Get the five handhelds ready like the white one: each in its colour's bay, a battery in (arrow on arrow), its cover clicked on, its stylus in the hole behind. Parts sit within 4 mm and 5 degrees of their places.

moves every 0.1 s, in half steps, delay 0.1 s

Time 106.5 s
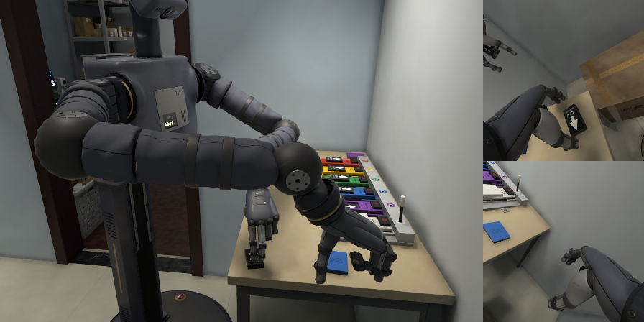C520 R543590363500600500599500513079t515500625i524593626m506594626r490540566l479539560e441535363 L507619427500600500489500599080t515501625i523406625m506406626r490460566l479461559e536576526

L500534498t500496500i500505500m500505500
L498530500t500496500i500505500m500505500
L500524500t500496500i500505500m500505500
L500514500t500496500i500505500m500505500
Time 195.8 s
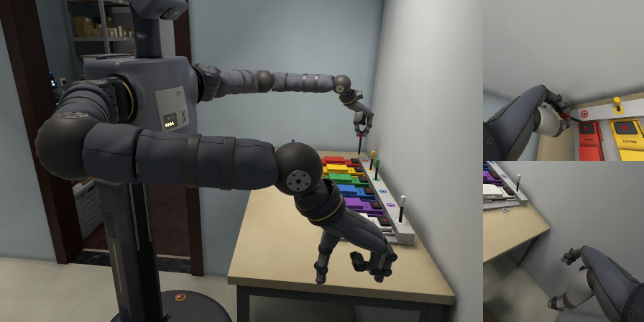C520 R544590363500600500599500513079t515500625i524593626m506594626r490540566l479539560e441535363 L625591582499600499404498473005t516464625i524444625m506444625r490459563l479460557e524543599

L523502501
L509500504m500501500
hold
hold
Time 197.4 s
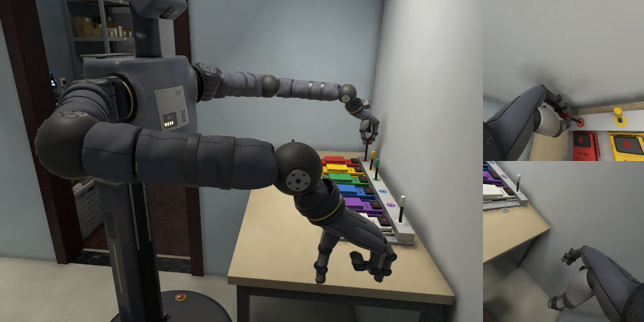C520 R543590363500600500599500513079t515500625i524593626m506594626r490540566l479539560e441535363 L626599580501600500404501472006t516464624i524444625m506443625r490459563l479460557e525546597

hold
hold
L500508502
L503512503
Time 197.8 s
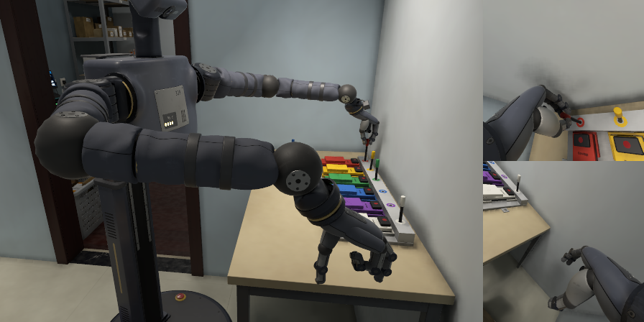C520 R543590363500600500599500513079t515500625i524593626m506594626r490540566l479539560e441535363 L626600580501600500404501471006t515464624i524444625m506443625r490459563l479460557e525546597

L503518503
L503522503
L505520503
L505514503
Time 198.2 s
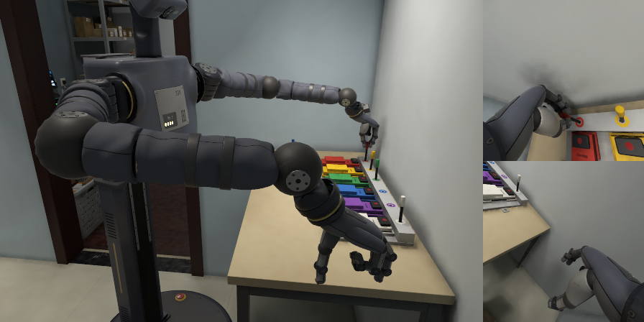C520 R543590363500600500599500513079t515500625i524593626m506594626r490540566l479539560e441535363 L627603581501600500404501472005t515464624i524444625m506443626r490459563l479460557e525547596

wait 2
Lt500498499
Lt500499500i500501500m500501500
Lt500501500i500499500m500499500
Lt500502500i500497500m500498500
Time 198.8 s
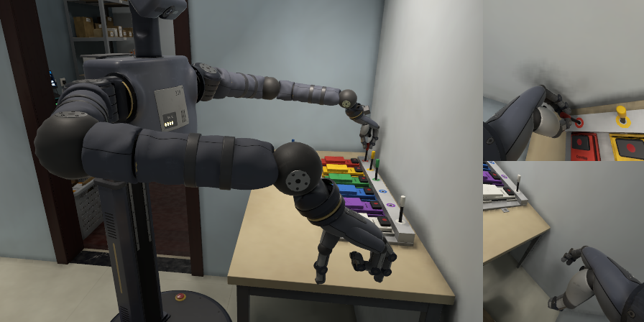C520 R543590363500600500599500513079t515500625i524593626m506594626r490540566l479539560e441535363 L628604581501600500404501471006t515464624i524444626m506443626r490459563l479460557e526548596

Lt500503500i500496500m500496500
Lt500504500i500495500m500495500
Lt500510500i500489500m500489500r500500502l500500501
Lt500508500m500491500l500500502
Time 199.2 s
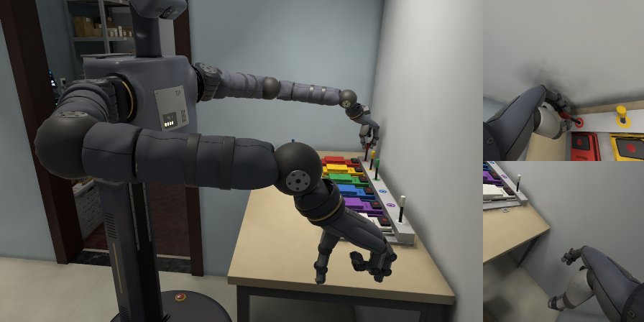C520 R543590363500600500599500513079t515500625i524593626m506594626r490540566l479539560e441535363 L628604581501600500404501471013t515468624i524440625m506439626r490459563l479460557e526548596

Lr500500502
Lr500500502
Ll501500501
L500490500
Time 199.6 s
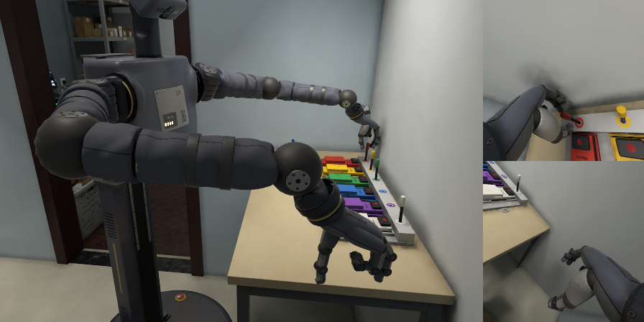C520 R543590363500600500599500513079t515500625i524593626m506594626r490540566l479539560e441535363 L628604581501600500404501471030t515476624i524431625m506430626r490460566l478460559e526548596

L498476500
L494458501
L486450503
L465464510
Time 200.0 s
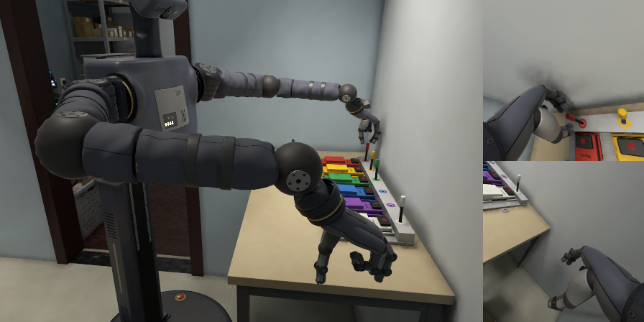C520 R543590363500600500599500513079t515500625i524593626m506594626r490540566l479539560e441535363 L627597581501600500404501471030t515476624i524431625m506430626r490460566l479460559e525546597

L439486519
L408498528
L383500534
L369502535
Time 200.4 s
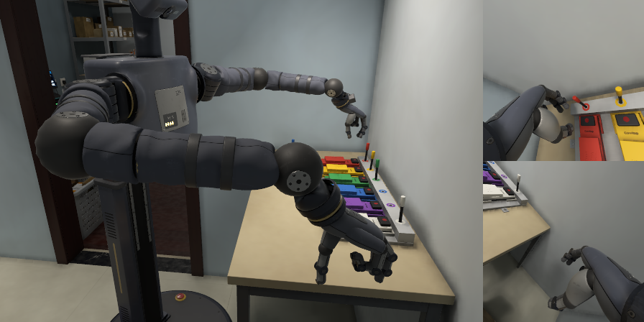C520 R544590363500600500599500513079t515500625i524593626m506594626r490540566l479539560e441535363 L611594586502600500404502471030t515476624i524431625m506430626r490460566l479460559e515540607

L365502536499500502500e391426551
L365502538
L365504538
L369504537
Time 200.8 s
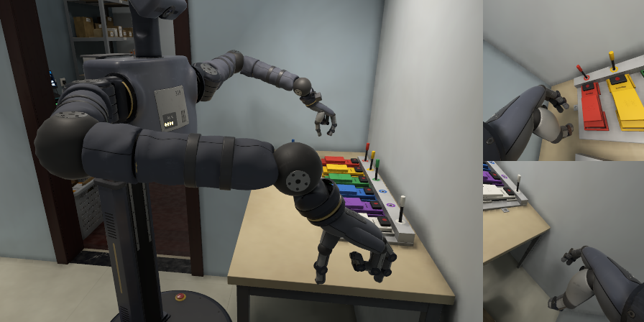C520 R543590363500600500599500513079t515500625i524593626m506594626r490540566l479539560e441535363 L578594595502600500404502471030t515476624i524431625m506430626r490460566l479460559e484519620

L379502535
L402502528
L428504519499500504500e437474494
L462512511
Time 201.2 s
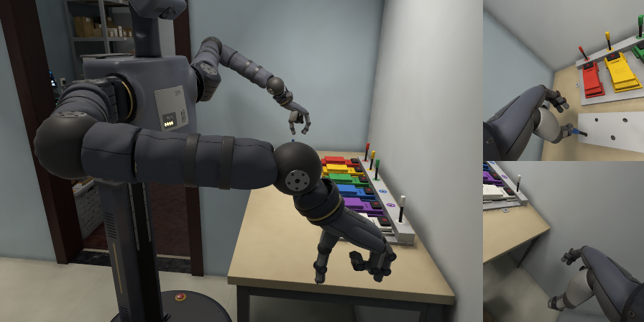C520 R543590363500600500599500513079t515500625i524593626m506594626r490540566l479539560e441535363 L556594601501600500404501471030t515476624i524431625m506430626r490460566l479460559e465509619

L485518506
L497518503
L500512500500500500500
L500506500
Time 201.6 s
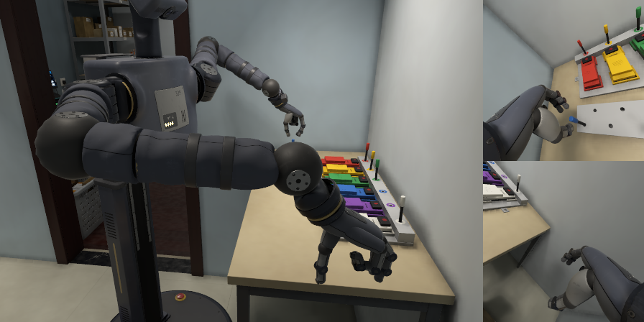C520 R543590363500600500599500513079t515500625i524593626m506594626r490540566l479539560e441535363 L554597602500600500404500471030t515476624i524431625m506430626r490460566l479460559e464509619

hold
hold
hold
L500510500t500495500i499506500m500506500
L498520500
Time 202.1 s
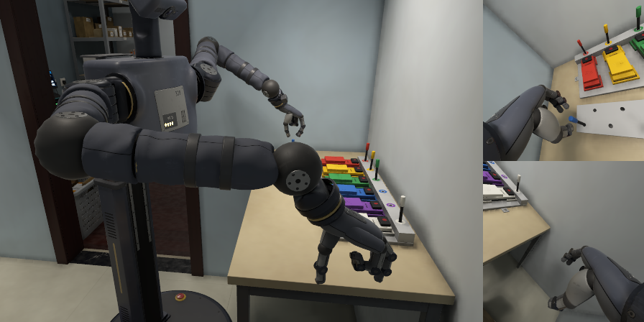C520 R543590363500600500599500513079t515500625i524593626m506594626r490540566l479539560e441535363 L554597602500600500404500471030t515476624i524431625m506430626r490460566l479460559e465510619

L498528500i500506500m500506500
L500534500t500496500i500506500m500506500
L500532500t500496500i500506500m500506500
L500524500t500496500i500506499m500506499
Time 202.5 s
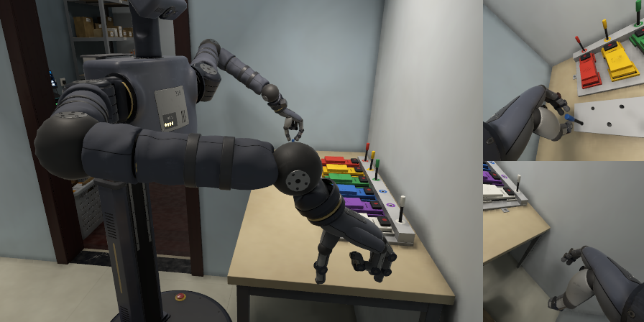C520 R543590363500600500599500513079t515500625i524593626m506594626r490540566l479539560e441535363 L554602602500600500404500471017t515470624i524439626m506438626r490460566l479460559e466513620

L500512500t500496500i500506499m500506499
Lt500496500i500505500m500505500
L498502500t500501500i500504500m500505500
Lt500498499i500500499m500501499
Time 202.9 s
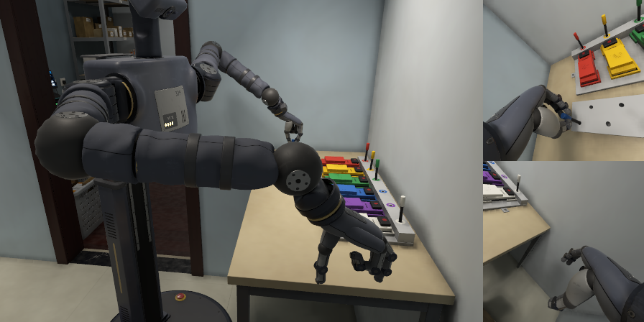C520 R543590363500600500599500513079t515500625i524593626m506594626r490540566l479539560e441535363 L554605602500600500404500471006t515467625i524446626m506445626r490460566l479460559e467514621

Lt500496499r500500498l500500499
Ll500500498
Li499500500r500500497
Li499501500
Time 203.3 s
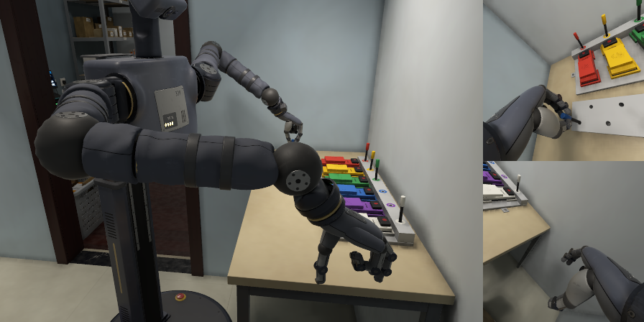C520 R543590363500600500599500513079t515500625i524593626m506594626r490540566l479539560e441535363 L554605602500600500404500471006t515466624i524445625m506445625r490460564l479460558e467514621

hold
hold
L500492500
L500478500
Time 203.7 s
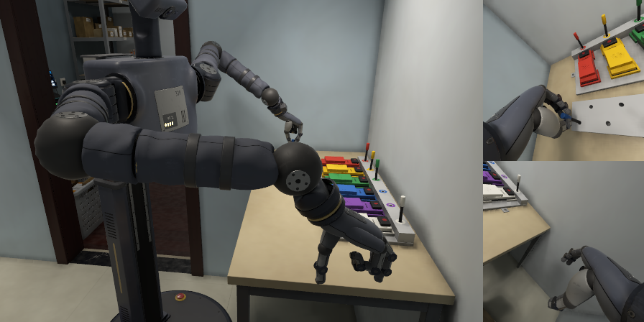C520 R543590363500600500599500513079t515500625i524593626m506594626r490540566l479539560e441535363 L554605602500600500404500471006t515466624i523445625m506445625r490460563l479460557e467514621

L500454500
L503436495
L510444483
L521464466
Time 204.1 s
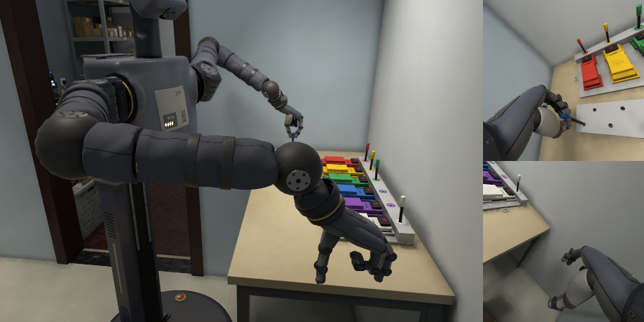C520 R543590364500600500599500513079t515500625i524593626m506594626r490540566l479539560e441535363 L554596602500600500404500471006t515466624i523445625m506445625r490460563l479460557e464509619

L541484441
L557496419
L567502402
L573504394
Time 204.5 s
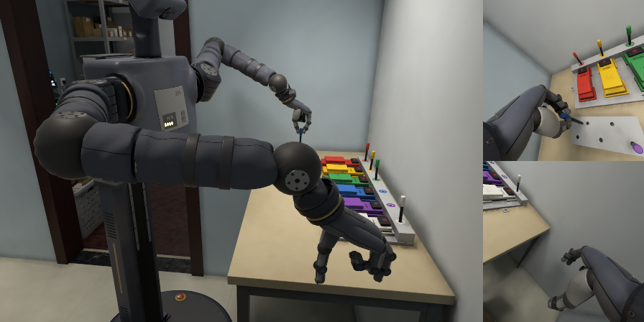C520 R543590364500600500599500513079t515500625i524593626m506594626r490540566l479539560e441535363 L562590589500600500404500471006t515466624i523445625m506445625r490460563l479460557e474512620

L574502390
L574502390
L574502390
L573502390
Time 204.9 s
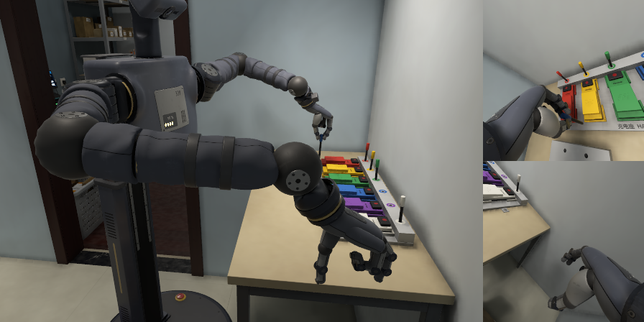C520 R543590363500600500599500513079t515500625i524593626m506594626r490540566l479539560e441535363 L581591563500600500404499471006t515466624i523445625m506445625r490460563l479460557e505533613

L573502390e606574425
L574502390
L574500388
L572502388
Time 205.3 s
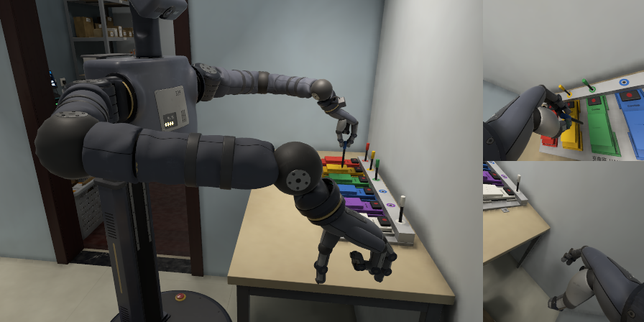C520 R543590363500600500599500513079t515500625i524593626m506594626r490540566l479539560e441535363 L597591539499600500404499471006t515466624i523445625m506445625r490460563l479460557e527548594

L571502391
L566502398
L556502415
L542502436
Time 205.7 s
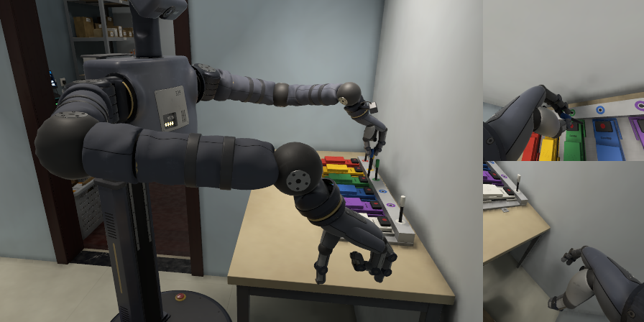C520 R543590363500600500599500513079t515500625i524593626m506594626r490540566l479539560e441535363 L612590516499600500404499471006t515466624i523445625m506445625r490460563l479460557e541553570

L526502463
L512504483
hold
hold
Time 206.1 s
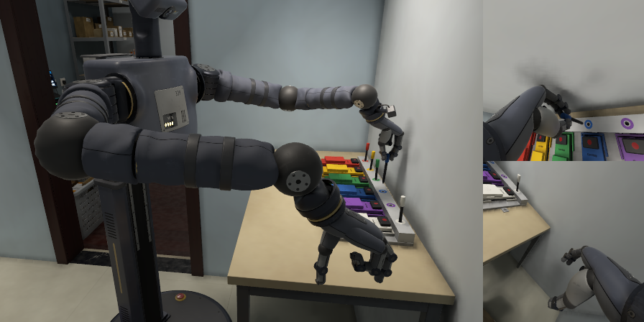C520 R543590363500600500599500513079t515500625i524593626m506594626r490540566l479539560e441535363 L617591508499600500404499471006t515466624i523445625m506445625r490460563l479460557e543553564

hold
hold
L495508495499500496500e499500504
L492516492499500494500e498502507
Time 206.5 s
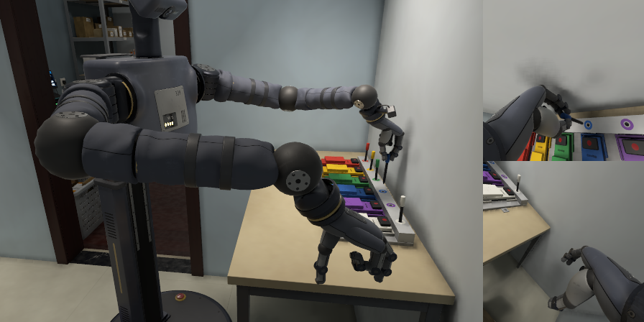C520 R543590363500600500599500513079t515500625i524593626m506594626r490540566l479539560e441535363 L617591508500600500404500471006t515466624i523445625m506445625r490460563l479460557e543553564

L492522494499500496500
L498524499500500498500
L500524500
L500524500
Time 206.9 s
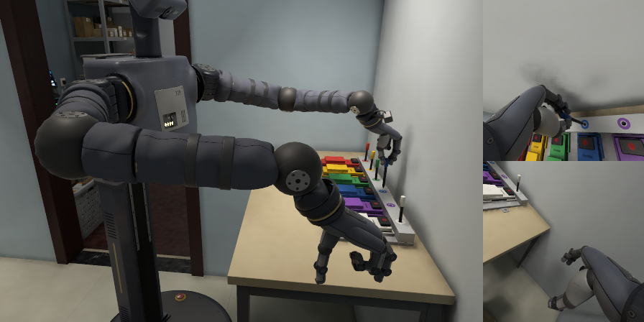C520 R543590363500600500599500513079t515500625i524593626m506594626r490540566l479539560e441535363 L616595507503600499404503471006t515466624i523445625m506445625r490460563l479460557e542555565

L500522500
L498518500
hold
L500504500
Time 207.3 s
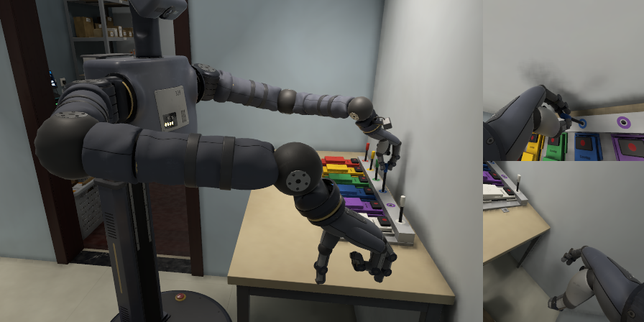C520 R543590363500600500599500513079t515500625i524593626m506594626r490540566l479539560e441535363 L616599507503600499404503471006t515466624i523445625m506445625r490460563l479460557e542556565

hold
hold
L500506498
L501512498
L503518497
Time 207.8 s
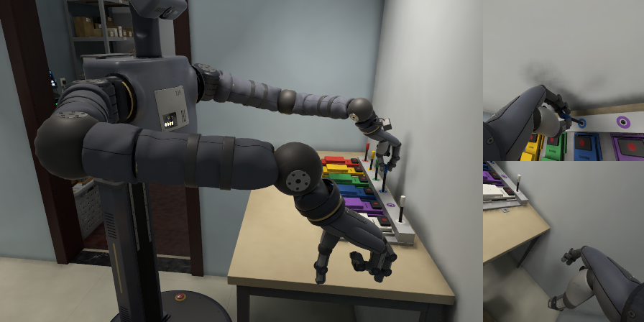C520 R543590363500600500599500513079t515500625i524593626m506594626r490540566l479539560e441535363 L616600507503600499404503471006t515466624i523445625m506445625r490460563l479460557e542557565

L503522497
L503520497
L503514497
L501508498
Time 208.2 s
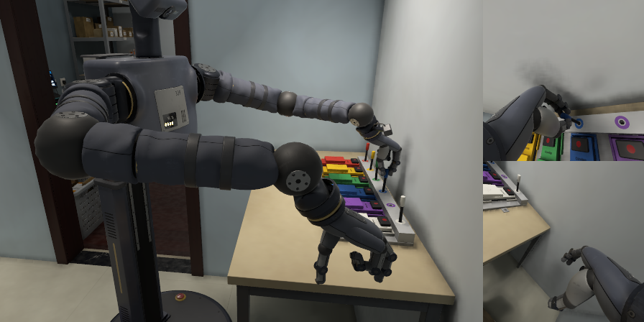C520 R543590363500600500599500513079t515500625i524593626m506594626r490540566l479539560e441535363 L617603506503600499404503471006t515466624i523445625m506445625r490460563l479460557e542558564

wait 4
Lt500499500i500501500m500501500
Lt500501500i500500501m500500501
Lt500502500i500498500m500498500
Lt500503500i500497500m500497500
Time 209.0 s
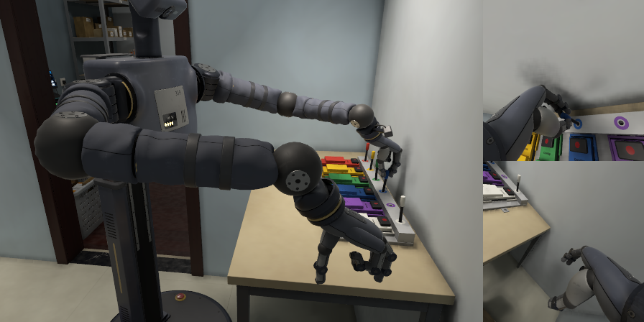C520 R543590363500600500599500513079t515500625i524593626m506594626r490540566l479539560e441535363 L617604506503600499404503471007t515467624i524444626m506444626r490460563l479460557e542559563

Lt500504500i500496500m500496500
Lt500507500i500491500m500490500r500500501l500500501
Lt500507500i500490500m500489500r500500502
Li500492500r500500502l500500502
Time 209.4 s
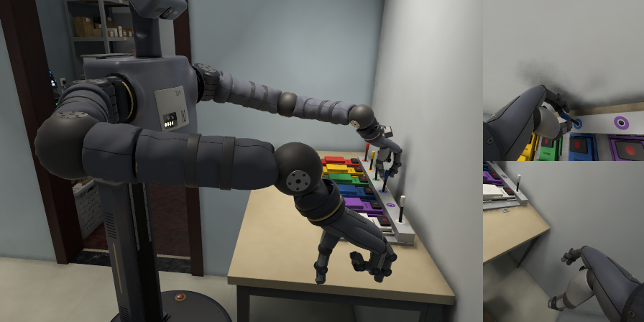C520 R543590363500600500599500513079t515500625i524593626m506594626r490540566l479539560e441535363 L617604506503600499404503471021t515472624i524437625m506436625r490460563l478461558e542559563

Lr500500502
hold
hold
hold
L498496500
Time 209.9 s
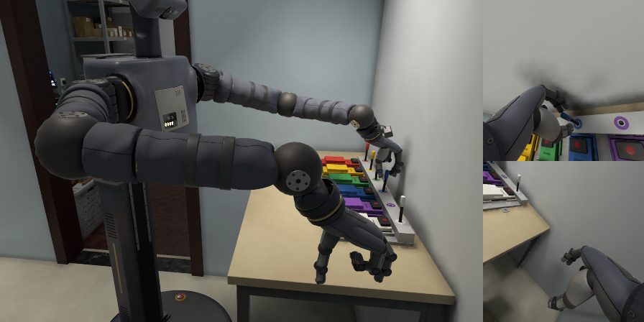C520 R543590363500600500599500513079t515500625i524593626m506594626r490540566l479539560e441535363 L617604506503600499404503471030t515476624i524431626m506431626r490460566l478461559e542559563

L498484500
L500468500
L500452500
L495454503500502500500
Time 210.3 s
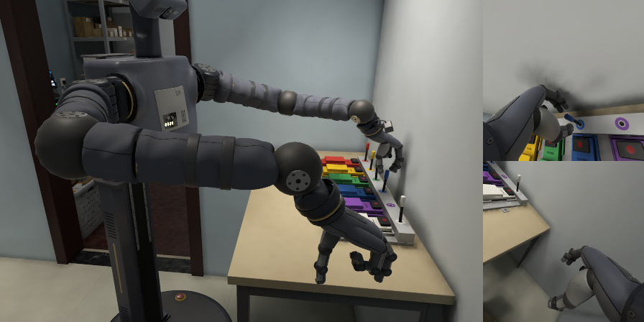C520 R543590363500600500599500513079t515500625i524593626m506594626r490540566l479539560e441535363 L617597506503600499404503471030t515476624i524431626m506431626r490460566l478461559e542556564

L488474509500504500500
L470494528500508500500e486490546
L446502548500516500500e472486581
L424502568500522502500
